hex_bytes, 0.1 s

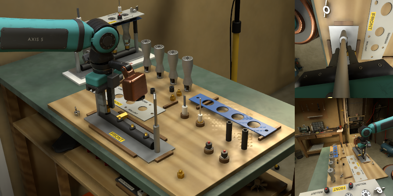R -152 688 1203, -1 100 0, 60 0 80, 24. Camera 1608, -2 48 87, 100 5 0

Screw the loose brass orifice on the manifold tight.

8048028047F87FF663C71
